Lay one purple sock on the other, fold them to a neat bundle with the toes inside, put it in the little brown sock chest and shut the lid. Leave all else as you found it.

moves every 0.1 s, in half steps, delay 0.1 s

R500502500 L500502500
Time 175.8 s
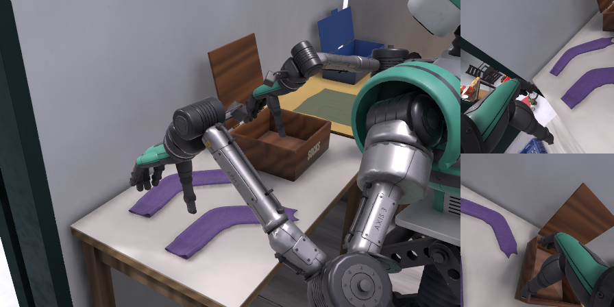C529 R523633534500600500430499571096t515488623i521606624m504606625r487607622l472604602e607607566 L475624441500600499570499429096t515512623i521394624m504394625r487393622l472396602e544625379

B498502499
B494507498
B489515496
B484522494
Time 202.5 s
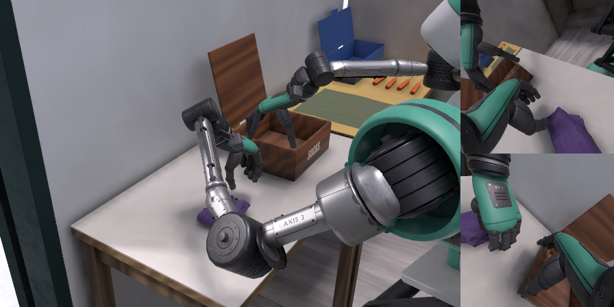C529 R527640527500600500410500544096t515487623i521602625m504606625r487607621l472603603e632599537 L509653499500600500420500440046t515484624i521423625m504422625r488422621l472420609e507631412

hold
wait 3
R502502499
hold
hold
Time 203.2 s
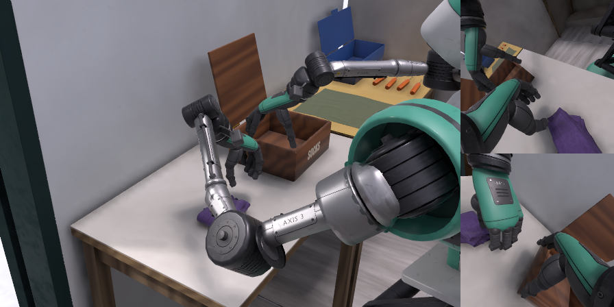C529 R527640527500600500410500544096t515487623i521602625m504606625r487607621l472603603e632599538 L509652499500600500420500440046t515484624i521423625m504422625r488422621l472420609e507631412

hold
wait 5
L492500486500498500500
L481496471500494500500
R501500497 L466494453500488500500
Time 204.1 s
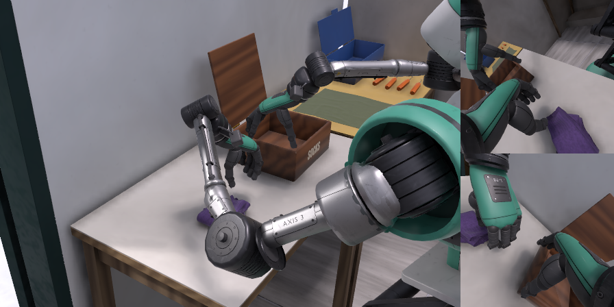C529 R527640527500600500410500544096t515487623i521602625m504606625r487607621l472603603e632599538 L507651497500600500421500439046t515484624i521423625m504422625r488422621l472420609e507631411

R500500496 L456490435500484500500
R493504488500504500500 L449488423500480500500
R484508477500508500500 L445486421500478500500
R472514459502514499500 L443486420499478498500
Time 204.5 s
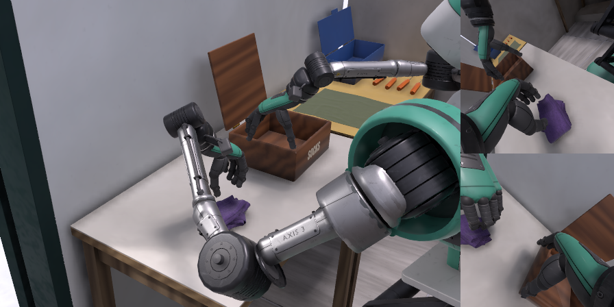C529 R526640526500600500411500545096t515487623i521602625m504606625r487607621l472603603e631599537 L498649483500600500430500429046t515484624i521423625m504422625r488422621l472420609e505631398

R461520444502520499500 L443486417499480498500
R455522434500522500500 L443488417500480500500
R453522430500522500500 L443488417500478500500
R453522430500524500500 L444486419497478499500
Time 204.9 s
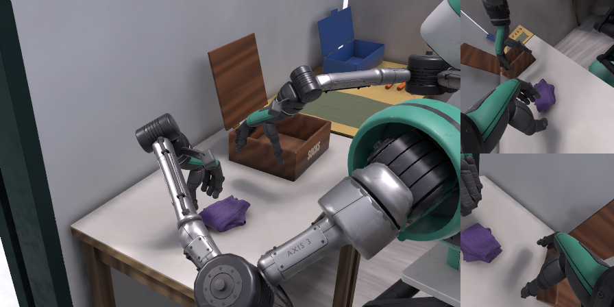C529 R518644513500600500418500558096t515487623i521602625m504606625r487607621l472603603e619600533 L486645465500600501442500419046t515484624i521423625m504422625r488422621l472420609e504628380

R453522430500524500500 L444486419497478499500
R452522428500524500500 L446488422500480500500
R453522430500524500500e427512436 L452490428500482500500
R454520432500522500500e432504433 L464492445498486501500
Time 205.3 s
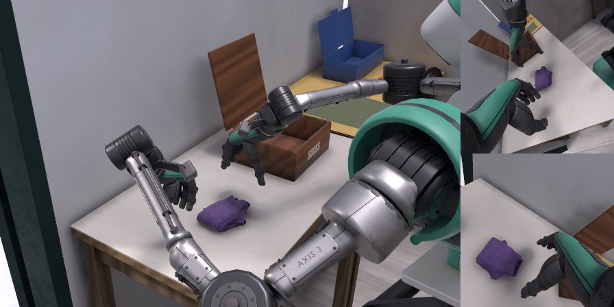C529 R507648498501600500430501572096t515487623i521602625m504606625r487607621l472603603e602602523 L475642448500600501455500411046t515484624i521423625m504422625r488422621l472420609e506622366

R458520439500520500500e439486438 L475496464498490501500
R467516454503516501500e455484450 L487500482
R479510471501510502500e471492466
R489504485500504500500
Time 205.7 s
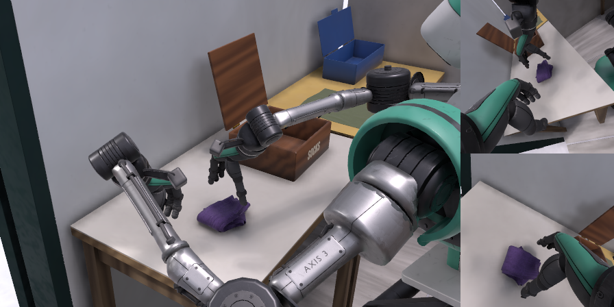C529 R499652487501600500441500580096t515487623i521603625m504606625r487607621l472603603e590601509 L470640441499600500460500408046t515484624i521423625m504422625r488422621l472420609e508621361

R498502497
hold
hold
hold
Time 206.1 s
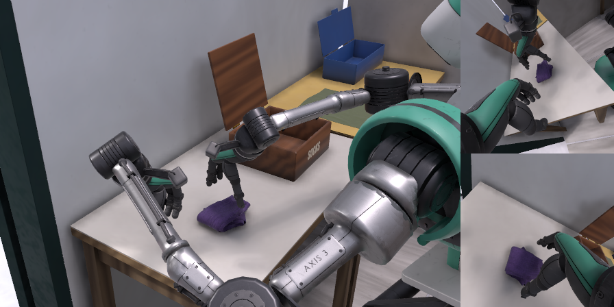C529 R498652486501600500441500581096t515487623i521603625m504606625r487607621l472603603e588601507 L470640442499600500460500408046t515484624i521423625m504422625r488422621l472420609e508621361

hold
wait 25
R499512498
R495528496501500502500
R493544495
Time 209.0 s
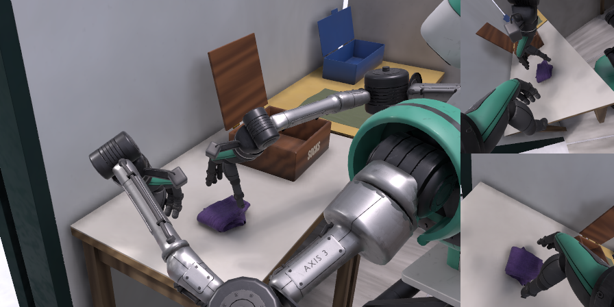C529 R498652486501600500441500581096t515487623i521604625m504606625r487607621l472603603e588601507 L470640442499600500460500408046t515484624i521423625m504422625r488422621l472420609e508621361

R495556496
R496560498498500501500
R498554497
R500538500
